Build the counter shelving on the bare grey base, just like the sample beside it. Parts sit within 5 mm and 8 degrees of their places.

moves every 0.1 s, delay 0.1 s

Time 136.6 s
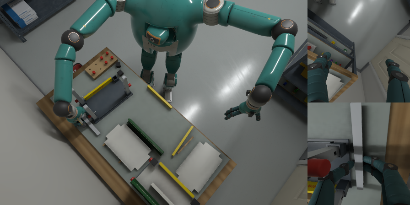C570 R414759320509599508430512430015t500484644i512516645m488516645e414686389 L613736317509599489599490488126t500575646i512426646m488426647e638670391

Rt500522489
Ri500482493
hold
Rt500521490m500483493
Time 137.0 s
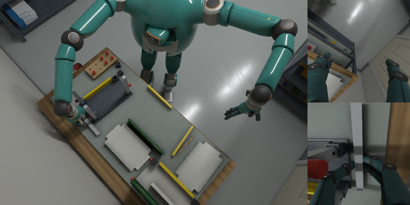C570 R414759320509599508430512430012t500486643i512515645m488515645e414686389 L613736317509599489599490488126t500575646i512426646m488426647e638670392

R500500500
R500496500
R500489500
R499478500
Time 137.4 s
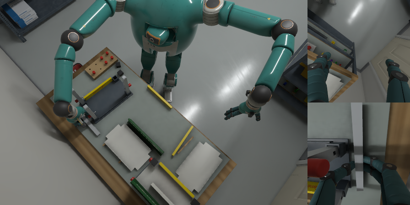C570 R414757320509599508430512430012t500486643i512515646m488515645e414684389 L613736317509599489599490488126t500575646i512426646m488426647e638670391

R495467501
R491457501
R488449502
R487445503
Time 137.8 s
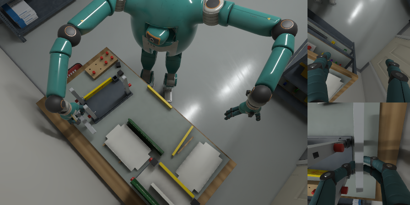C570 R410739321509599508430512430012t500486643i512515646m488515645e413677391 L613736317509599489599490488126t500575646i512426646m488426647e638670392

R487443503t500520490i500481491
R489452502
R493468501
R496481501
